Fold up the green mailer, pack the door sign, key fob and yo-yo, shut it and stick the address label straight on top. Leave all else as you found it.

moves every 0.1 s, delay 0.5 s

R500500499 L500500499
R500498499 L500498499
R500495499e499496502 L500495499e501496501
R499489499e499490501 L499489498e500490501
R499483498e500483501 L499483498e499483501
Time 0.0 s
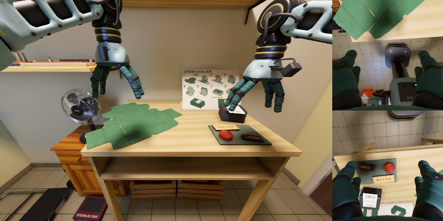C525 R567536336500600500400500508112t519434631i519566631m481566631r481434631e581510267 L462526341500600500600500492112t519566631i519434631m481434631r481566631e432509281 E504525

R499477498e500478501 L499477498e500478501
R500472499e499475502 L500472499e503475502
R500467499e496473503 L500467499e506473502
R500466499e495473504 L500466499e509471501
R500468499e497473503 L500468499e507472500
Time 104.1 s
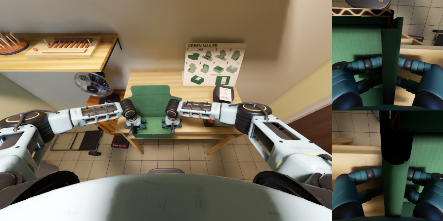C558 R508673327501600500400501497007t519492609i519515608m481514608r481492609e572590298 L452671325498600500400498497006t519511607i519489607m481489607r481511606e396585285 E500558

L499511499t500499501i500501500m500501500r500499500
hold
hold
Lr500498500
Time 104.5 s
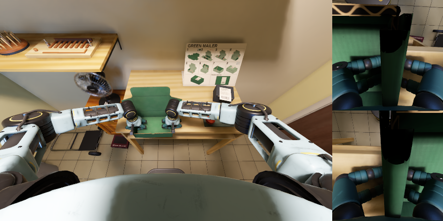C558 R508673328501600500400501497007t519492609i519515608m481514608r481492609e572590298 L452673326498600501400498497008t519513607i519488608m481488608r481512607e397584286 E500558

L499511499
hold
hold
R500505499t500502499i500498499m500497499r500502498 L499506499m500501499
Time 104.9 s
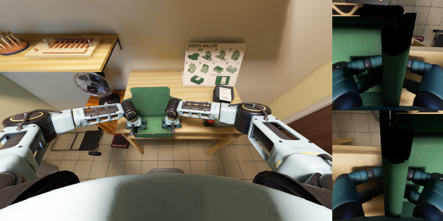C558 R508673328501600500400501497007t519492609i519515608m481514608r481492609e572590298 L452673326498600501400498497008t519513608i519489608m481488608r481513607e397585286 E500558

R500502499r500503498 L499501499t500498499i500501499r500497499
R500500500 L500498501i500502499m500502499
R502498502i500498499m500496498 L501496503r500497499
R507498507500501499500t500502498 L507496509500501500500t500498499
R513498514 L513497517
R520499522500502500500 L520498525500502500500r500497498
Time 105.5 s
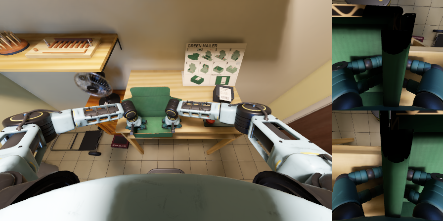C558 R508672327502600500400502497007t519492609i519515608m481514608r481492609e572590298 L452673325498600501400498497008t519512608i519489608m481489607r481512608e397584286 E500558

R524499528 L525499531500502500500
R526501530500502500500t500501499 L526500534500502500500
R525502530501502500500 L525501533500502500500
R520502524501502499500 L520501527
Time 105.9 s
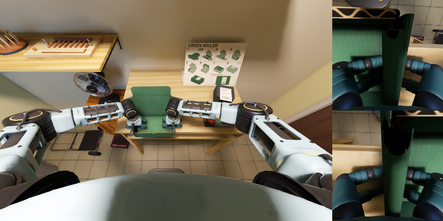C558 R510672328502600500400502497006t519493608i519515608m481514609r481492609e573589297 L454672327498600500400498497007t519512608i519489608m481489608r481512608e399584286 E500558

R515502517 L515501519501501500500
Rm500496497
L504500504
R501501501500501500500
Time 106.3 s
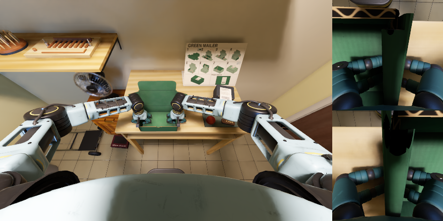C558 R518672338502600499400502499006t519493608i519515608m481514609r481492609e574588297 L461672338498600499400498500007t519512608i519489608m481489608r481511608e409586292 E500558

hold
hold
hold
Ri500499499m500498498r500501499 Lt500499500i500501500r500498499
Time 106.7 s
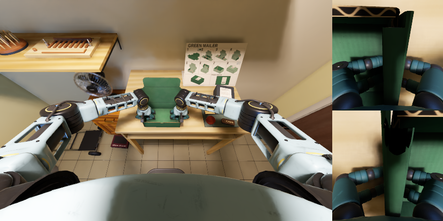C558 R521672343502600500400502500006t519493608i519515608m481514609r481492609e575588298 L465672343498600500400498500007t519512608i519489608m481489608r481511608e415587295 E500558

Rt500501500i500501500m500499500r500499500 Lt500501500i500501500m500499500r500499500
Rt500498500i500502500m500502500r500498500 Lt500502500i500498500m500498500r500502500
Rt500495500i500504500m500504500r500496500 Lt500504500i500495500m500495500r500505500
Rt500489500i500508501m500508500r500489500 Lt500506500i500492500m500494500r500507500
Rt500489500i500506501m500508500r500490500 Lm500494501r500507500
Rt500493500i500501500 Li500496501r500504500
Ri500498500
R500499498m500502500r500499500 L500498499
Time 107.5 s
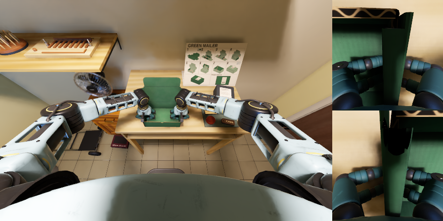C558 R521672343502600500400502501009t519492609i519516608m481516609r481491609e575588298 L465672343498600500400498500009t519513609i519488608m481488608r481512609e415587295 E500558

R500496498m500502500 L500495499
R500487499m500499500 L500486500
R499475499500500501500m500495500 L501474500500500499500
R499472498 L501472499500500498500
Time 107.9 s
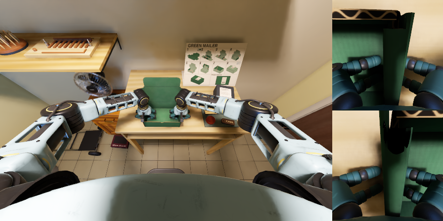C558 R521672343502600500400502501025t519481609i519521609m481523609r481482609e575588298 L465672343498600500400498501021t519519609i519482609m481482609r481519609e415587295 E500558

R500480498 L501479498
hold
R500497499 L500497499
hold
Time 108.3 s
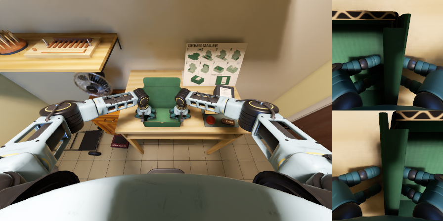C558 R521670343502600500400502501023t519481609i519519609m481524609r481481609e576586297 L465670343498600500400498501022t519519609i519481609m481481609r481519609e413585295 E500558

hold
hold
hold
R500499498
